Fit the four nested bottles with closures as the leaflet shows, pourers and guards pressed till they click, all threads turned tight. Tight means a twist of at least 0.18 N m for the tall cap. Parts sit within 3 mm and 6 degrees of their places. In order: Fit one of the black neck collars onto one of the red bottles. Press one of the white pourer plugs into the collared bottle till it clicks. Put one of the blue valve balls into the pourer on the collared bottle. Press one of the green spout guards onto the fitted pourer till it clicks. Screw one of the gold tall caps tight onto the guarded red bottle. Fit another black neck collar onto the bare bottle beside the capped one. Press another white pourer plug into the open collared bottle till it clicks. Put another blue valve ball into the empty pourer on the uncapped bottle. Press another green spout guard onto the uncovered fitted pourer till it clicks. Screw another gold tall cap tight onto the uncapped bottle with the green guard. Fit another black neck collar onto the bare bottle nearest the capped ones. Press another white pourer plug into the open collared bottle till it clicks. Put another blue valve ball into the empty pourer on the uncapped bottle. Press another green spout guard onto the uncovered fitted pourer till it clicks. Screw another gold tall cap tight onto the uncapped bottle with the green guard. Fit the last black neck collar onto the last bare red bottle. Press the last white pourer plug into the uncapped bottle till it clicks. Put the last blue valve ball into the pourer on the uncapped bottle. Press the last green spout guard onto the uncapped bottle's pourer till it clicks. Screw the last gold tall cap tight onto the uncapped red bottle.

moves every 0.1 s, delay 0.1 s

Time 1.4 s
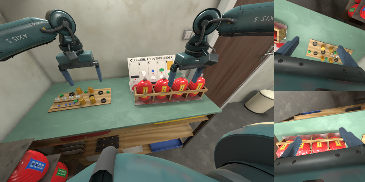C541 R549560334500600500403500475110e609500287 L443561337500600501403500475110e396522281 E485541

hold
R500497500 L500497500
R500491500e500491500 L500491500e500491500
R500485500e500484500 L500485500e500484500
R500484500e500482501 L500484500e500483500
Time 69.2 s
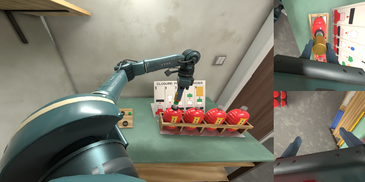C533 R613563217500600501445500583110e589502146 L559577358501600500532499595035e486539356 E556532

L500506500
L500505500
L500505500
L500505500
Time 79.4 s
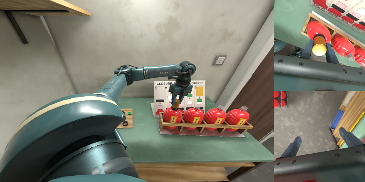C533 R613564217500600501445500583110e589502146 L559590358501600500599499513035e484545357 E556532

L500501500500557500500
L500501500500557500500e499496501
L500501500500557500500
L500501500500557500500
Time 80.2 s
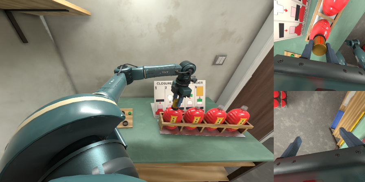C533 R613563217500600501445500583110e589502146 L559590358501600500494500400035e484544357 E556532

L500501501500557500500
L500501501500557500500
L500501500500557500500
L500501500500557500500e500498500
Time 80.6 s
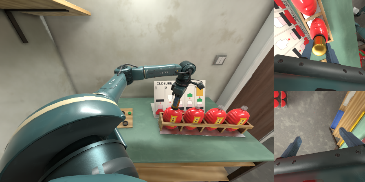C533 R613563217500600501445500583110e589502146 L559590358500600500423500436035e484544357 E556532

L500501500500558500500
L500501500500557500500
L500501500500557500500
L500501500500557500500
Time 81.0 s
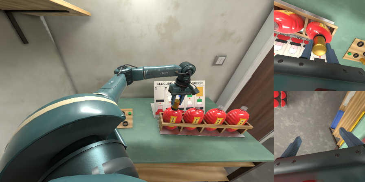C533 R614564217500600501445500583110e589502146 L559591358500600500401500514035e484544357 E556532

L500501500500558500500
L501501500500557500500
L501501500500557500500e499496501
L501501500500554500500
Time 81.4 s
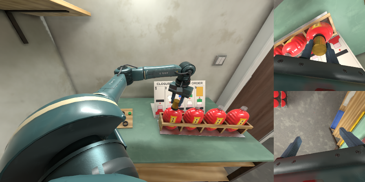C533 R613564217500600501445500583110e589502146 L559591358500600500443500582035e484544357 E556532

L500501500500535500500
L500501500500510500510
L501500500500481500500
L501500500500459500500
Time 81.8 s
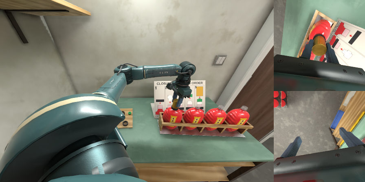C533 R613563217500600501445500583110e589502146 L559590358500600500476500597041e484543357 E556532

L500499500500448500500
L500500500500446500500
L500500500500446500500
L500500500500447500500
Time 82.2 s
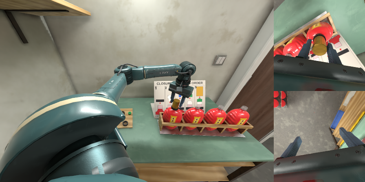C533 R613563217500600501445500583110e589502146 L559590358500600500417500556045e485544357 E556532

L500500500500447500500
L500500500500447500500
L500500500500446500500e499496501
L500500500500446500500
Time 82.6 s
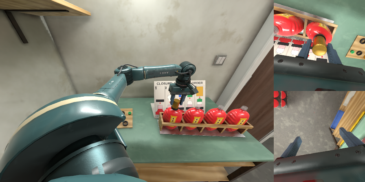C533 R613563217500600501445500583110e589502146 L559590358500600500402500483045e484544357 E556532

L500500500500447500500
L500500500500447500500
L500500500501447500500
L500500500501447500500
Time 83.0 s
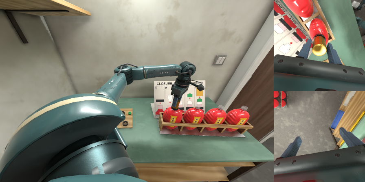C533 R613563217500600501445500583110e589502146 L559590358500600500434500425045e484544357 E556532

L500500500500446500500
L500500500500450500500
L500500500500468500500
L500500500
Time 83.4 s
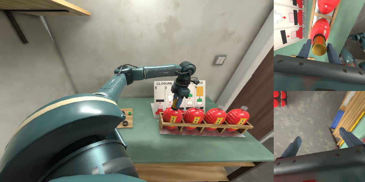C533 R613563217500600501445500583110e589502146 L559590358500600500511500401045e484544357 E556532

L500500500500498500500
L500500500500500500486
hold
hold
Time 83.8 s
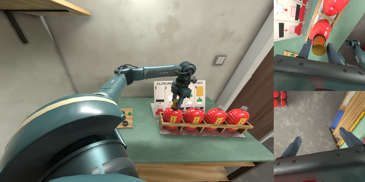C533 R613563217500600501445500583110e589502146 L559590358500600500515500401036e484544357 E556532

hold
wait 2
L500500500500517500500
L500501500500533500500
L500501500500537500500
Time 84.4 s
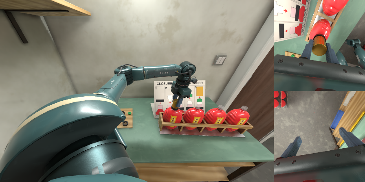C533 R613563217500600501445500583110e589502146 L559590358500600500499500400035e484544357 E556532

L500501500500533500500
L500501500500531500500
L500501500500530500500
L500501500500530500500
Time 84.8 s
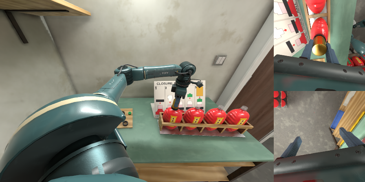C533 R613563217500600501445500583110e589502146 L559590358500600501453501412035e484544357 E556532

L500501500500530500500
L500501500500530500500
L500501500500530500500e499495501
L500501500500530500500
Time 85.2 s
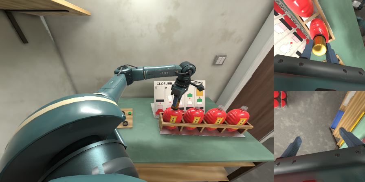C533 R613563217500600501445500583110e589502146 L559590358500600501420501440035e484544357 E556532

L500501500500530500500
L500501500500530500500
L500500500500499500500
hold
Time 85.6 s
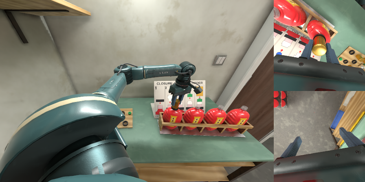C533 R613563217500600501445500583110e589502146 L559590358500600500404501473035e484543357 E556532

hold
hold
hold
L500500500500500500513
hold
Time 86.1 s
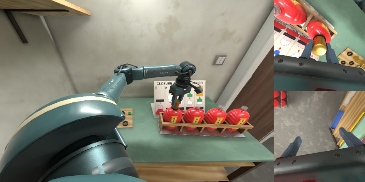C533 R613563217500600501445500583110e589502146 L559590358500600500407501462035e484543357 E556532

hold
hold
L500499500
L500485500
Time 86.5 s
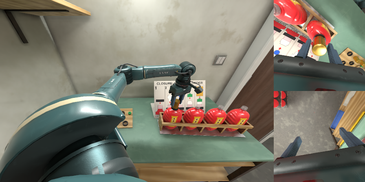C533 R613563217500600501445500583110e589502146 L559590358500600500407500462048e484543357 E556532

L500465500500500500504
L486463503
L467476506
L452494510
